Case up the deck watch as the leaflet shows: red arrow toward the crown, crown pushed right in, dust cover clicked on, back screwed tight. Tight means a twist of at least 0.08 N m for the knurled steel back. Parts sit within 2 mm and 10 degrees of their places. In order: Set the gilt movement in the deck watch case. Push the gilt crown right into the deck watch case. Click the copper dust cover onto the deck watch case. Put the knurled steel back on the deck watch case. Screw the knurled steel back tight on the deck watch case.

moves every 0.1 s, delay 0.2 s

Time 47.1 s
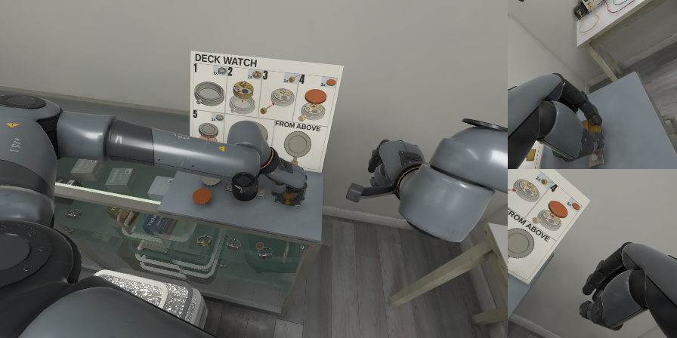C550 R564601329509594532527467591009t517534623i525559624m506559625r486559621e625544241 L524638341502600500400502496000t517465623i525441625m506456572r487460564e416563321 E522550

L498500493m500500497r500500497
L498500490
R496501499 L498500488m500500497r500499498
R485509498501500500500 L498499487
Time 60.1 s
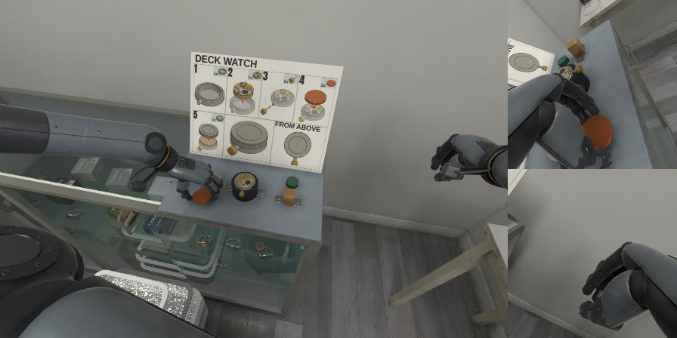C550 R600604334506598520530479593009t517534623i525559624m506559625r486559621e622521229 L466642347502600500401502489047t516487624i526424625m506423625r487460566e392539298 E522550

Lt501491499i500503500m500503499r500500497
hold
Lt500491499i500505499m500505499r500500497
Li500506499r500500497
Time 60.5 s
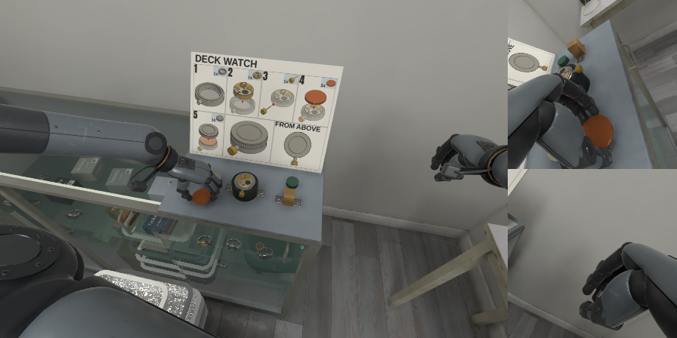C550 R600604334506598520530479593009t517534623i525559624m506559625r486559621e622521229 L466642347502600500401502489046t517486624i526424625m506423625r487460565e392539298 E522550

Lr500500497
Lr500500497
hold
Lr500499497
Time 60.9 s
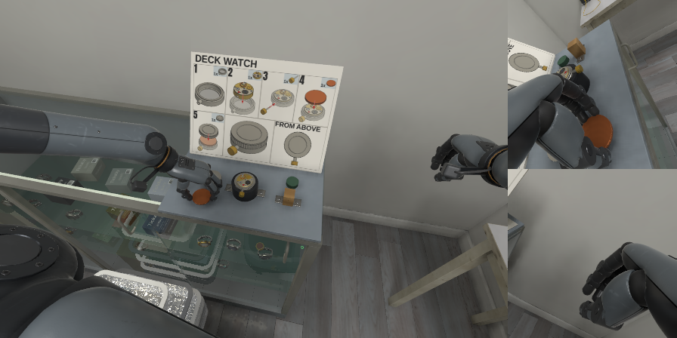C550 R600604334506598520530479593009t517534623i525559624m506559625r486559621e622521229 L466642347502600500401502489045t517486624i526425625m506424625r487460561e392539298 E522550

hold
hold
Lr500499499
hold
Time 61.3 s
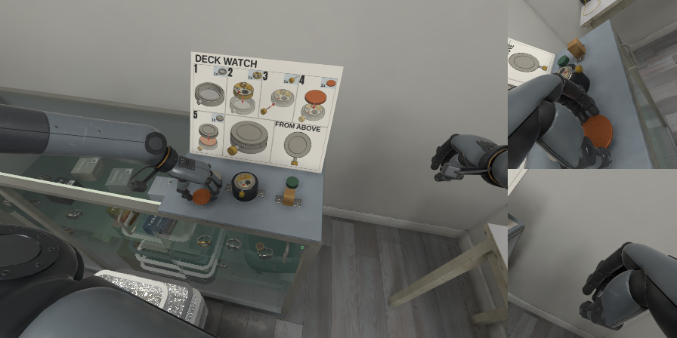C550 R600604334506598520530479593009t517534623i525559624m506559625r486559621e622521229 L466642347502600500401502489045t517486624i526425625m506424625r487458557e392539298 E522550

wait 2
L500497500
L500491500500499500500
L500484500500498500500
L500474500500497500500
L502465500500495500500
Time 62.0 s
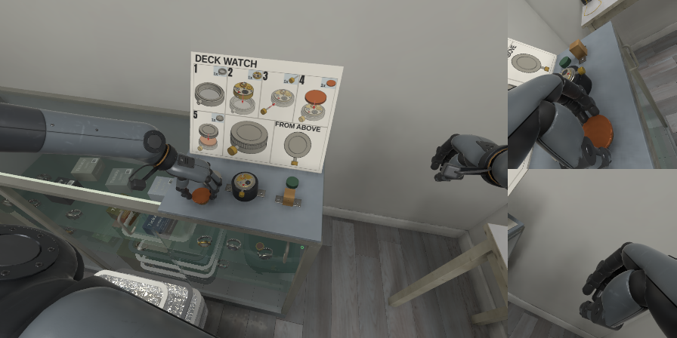C550 R600604334506598520530479593009t517534623i525559624m506559625r486559621e622521229 L466639347502600500401502488045t517486624i526425625m506424625r487458557e392537296 E522550

L508461504500490500500
L515464508500484500500
L521479511499480501500
L525493513500478501500
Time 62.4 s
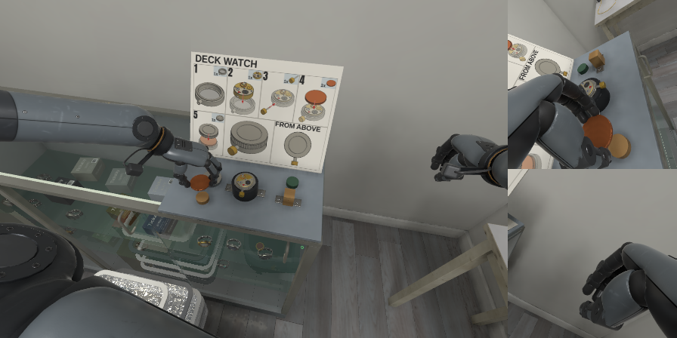C550 R600604334506598520530479593009t517534623i525559624m506559625r486559621e622521229 L469623349502600501404502473045t517486624i526425625m506424625r487458557e391530291 E522550

L528501513500478500500
L530503512500477499500
L531504513501475499500
L528503513501477499500e510526522
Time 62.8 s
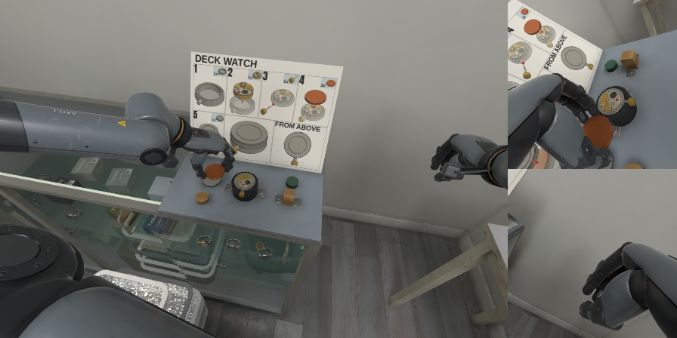C550 R600604334506598520530479593009t517534623i525559624m506559625r486559621e622521229 L480622354501600500417501444045t517486624i526425625m506424625r487458557e392537296 E522550

Re498497501 L523502511501482500500
L515501507501489500500
hold
L500500500500499500500
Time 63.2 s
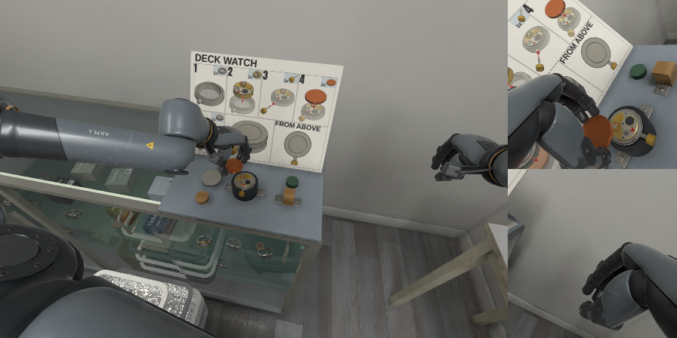C550 R600603334506598520530479593009t517534623i525559624m506559625r486559621e621520229 L490622359501600501435501424045t517486624i526425625m506424625r487458557e395545304 E522550

L499500499
hold
hold
L505504497
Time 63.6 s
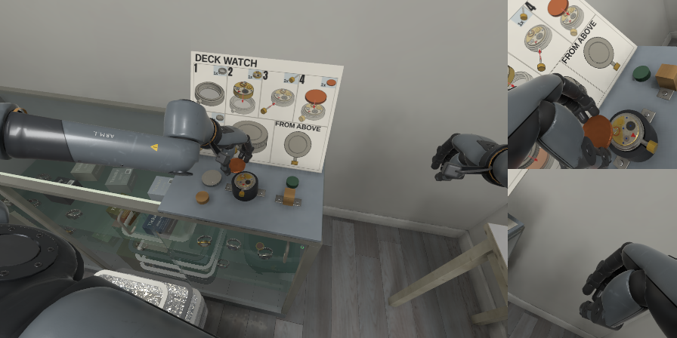C550 R600603334506598520530479593009t517534623i525559624m506559625r486559621e622520230 L490622359501600501436501423045t517486624i526425625m506424625r487458557e396546304 E522550

L511510493
L513514490
L512515491
L509513494
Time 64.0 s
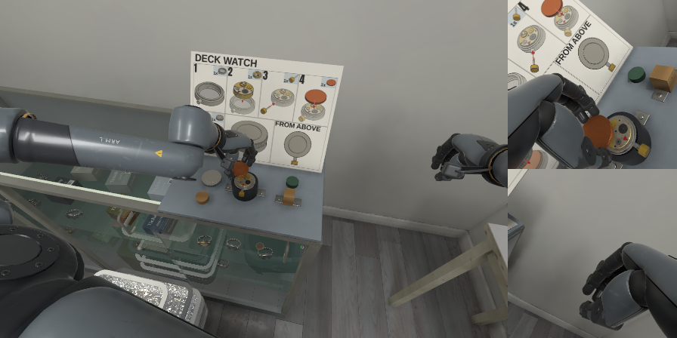C550 R600603334506598520530479593009t517534623i525559624m506559625r486559621e622520229 L494626356501600501436501423045t517486624i526425625m506424625r487458557e397550306 E522550

L504511497
L501507499
hold
hold
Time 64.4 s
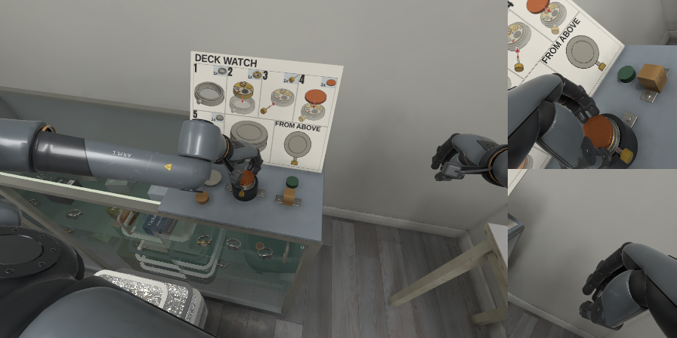C550 R600603334506598520530479593009t517534623i525559624m506559625r486559621e621520229 L496630355501600501436501423045t517486624i526425625m506424625r487458557e398554307 E522550

hold
L499500500
L499501500
L500502500
L500502500
L500502500
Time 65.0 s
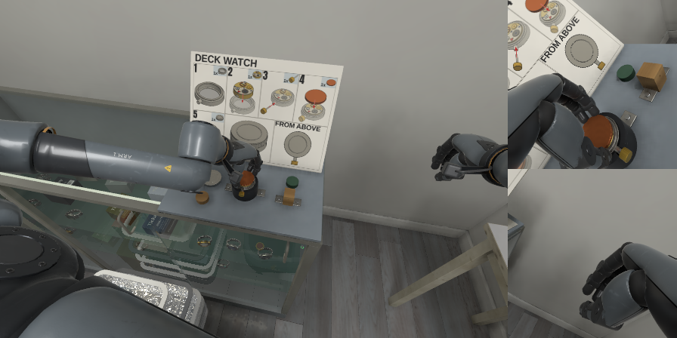C550 R600603334506598520530479593009t517534623i525559624m506559625r486559621e622520229 L496631355501600501436501423045t517486624i526425625m506424625r487458557e398555307 E522550

L500502500
L500502500
L500503500
hold
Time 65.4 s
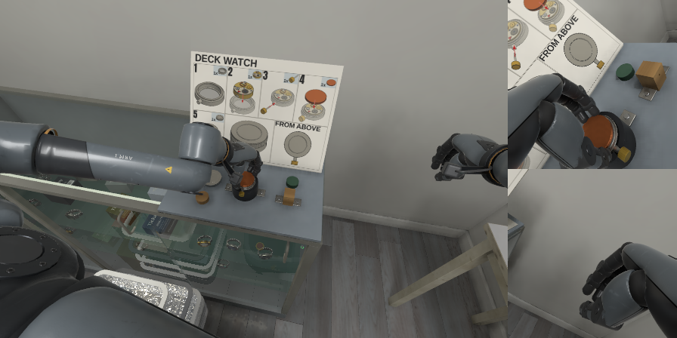C550 R600603334506598520530479593009t517534623i525559624m506559625r486559621e622520230 L496632355501600501436501423045t517486624i526425625m506424625r487458557e398555307 E522550

hold
hold
Lt500496500i500502500m500502500
L500500500t500499500i500500501m500500501
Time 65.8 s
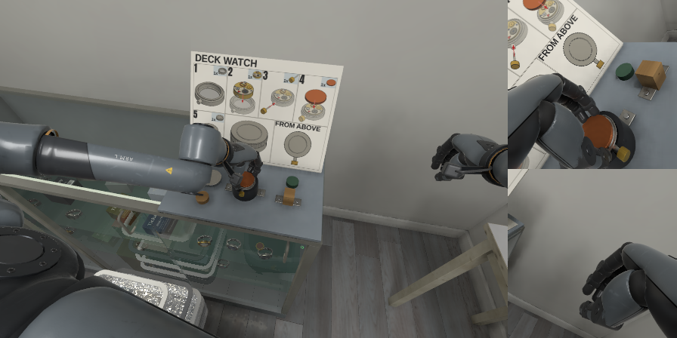C550 R600603334506598520530479593009t517534623i525559624m506559625r486559621e622520230 L496632355501600501436502423047t516487624i526424625m506423625r487458557e398555308 E522550

Lt500501500i500499500m500499500
L500499500t500502500i500498500m500498500
L500494500t500502500i500498499m500498499
L500489500t500503500i500497500m500497500
L500491500t500503500i501494500m500494500r500501503
Lt500501500m500495500r500501505
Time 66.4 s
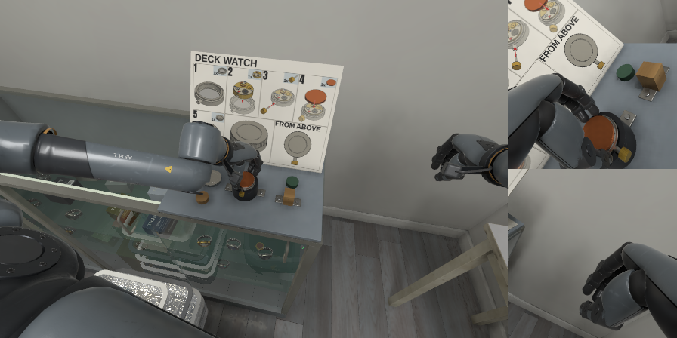C550 R600603334506598520530479593009t517534623i525559624m506559625r486559621e622520229 L496630355501600501436501423051t516489624i526422625m506421625r487458557e398554307 E522550

L500499500r500501505
Lr500501506
Lt501496500i500503500m500503500r500501505
L498498499t501491500i499509500m500509500
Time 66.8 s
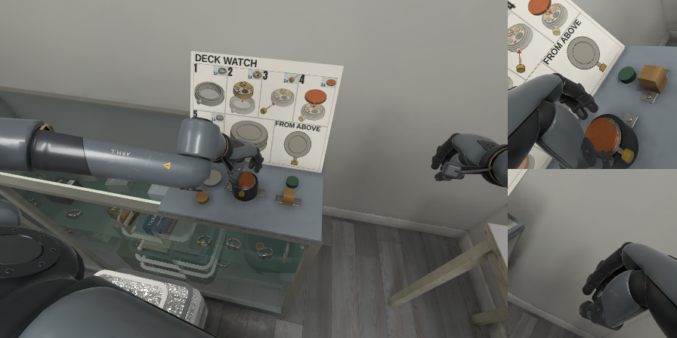C550 R600603334506598520530479593009t517534623i525559624m506559625r486559621e622520229 L496629355501600501436501423057t516490624i527417625m506416625r487459563e398553307 E522550

L497497498t500488500i499512500m500512500
Lt500489500i499512500m500512500
L499501500t500490500i499505500m500505500
L499502500t500498500i500505500m500505500
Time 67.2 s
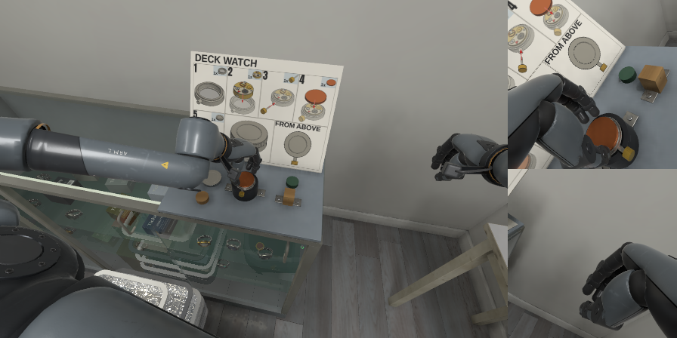C550 R600603334506598520530479593009t517534623i525559624m506559625r486559621e622520230 L495628355501600501436501423035t517479624i526429625m506428625r487460566e397552306 E522550

L500503500t500497500m500504500
L500504500m500502499
L500504500t500493499i500504499m500503499r500500498
L500504500t500499500i500501500m500501500r500500501
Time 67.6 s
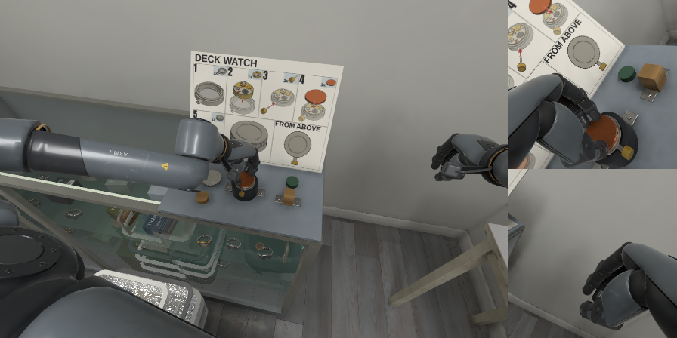C550 R600603334506598520530479593009t517534623i525559624m506559625r486559621e622520229 L495629355501600501436501423025t517475624i525433625m506433625r487460566e398553306 E522550

L500504500t500495499i500503500m500503500r500500499
L500505500t501494499i500503500r500500498
L500506500i500502499
Lt501496499r500500497
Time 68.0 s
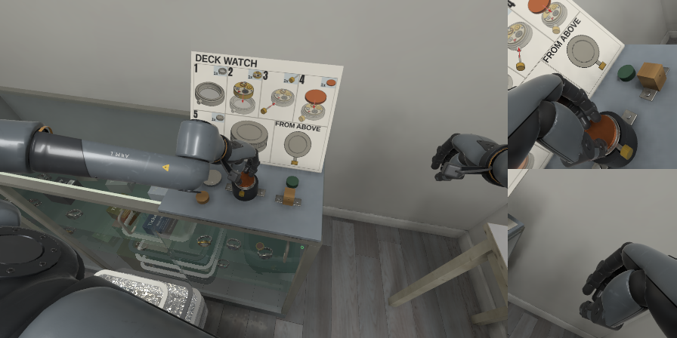C550 R600603334506598520530479593009t517534623i525559624m506559625r486559621e622520230 L495630355501600501436502423022t516474624i525435625m506435624r487460565e398554307 E522550

Lt501497499i500501500m500499500r500500497
L500506501t501499499i500499500r500499498
Lt501500500r500499500
L500504501t501500500i500497500m500498500
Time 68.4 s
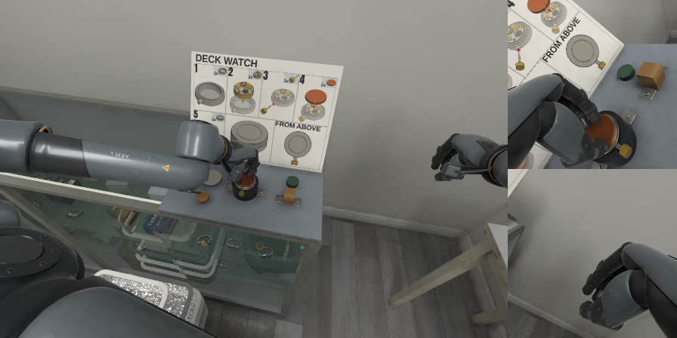C550 R600603334506598520530479593009t517534623i525559624m506559625r486559621e622520230 L495630355501600501436502424021t516474623i525437624m506435624r487459562e398554307 E522550

L499497501t501505501i501491502m500492501r500500502
L495490503t500517501i502480502m500483502r500501503
L485488508501503499500t500524501i502474501m500477501r500501504
L472491512500507499500t500520500m500480500
L463496514500509500500i501489499m500488499
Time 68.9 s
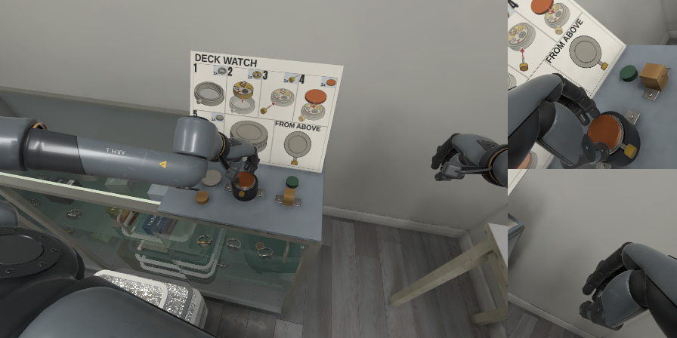C550 R600603334506598520530479593009t517534623i525559624m506559625r486559621e621520229 L492627356501600501434502425053t517488624i527418626m506419626r487460565e396550304 E522550

L460498516500510500500
R499500500 L462500517500509500500
L466501516500508500500
L477506511500506500500
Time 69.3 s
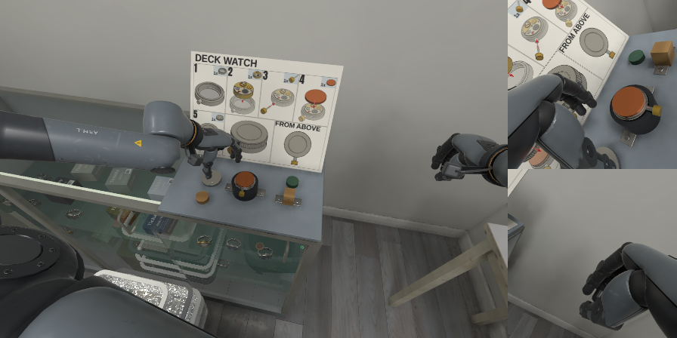C550 R600603334506598520530479593009t517534623i525559624m506559625r486559621e622520230 L476626363502600501425502434075t517499624i528408625m506408625r487460566e393540298 E522550

L486509506500504500500
L493506502
L498502500
hold
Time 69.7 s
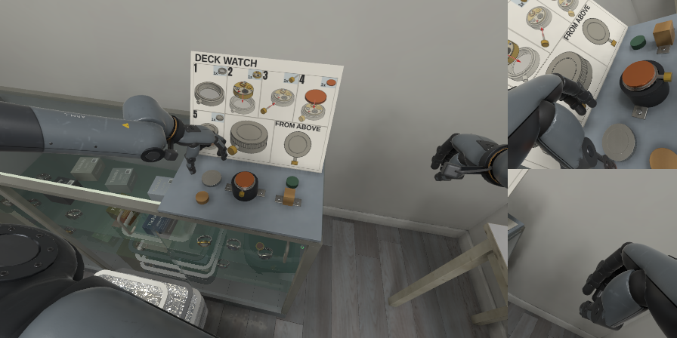C550 R600603334506598520530479593009t517534623i525559624m506559625r486559621e622520229 L469628366502600501421502439075t517499624i528408625m506408625r487460566e392538297 E522550

hold
L502510498
L503521497
L503528497
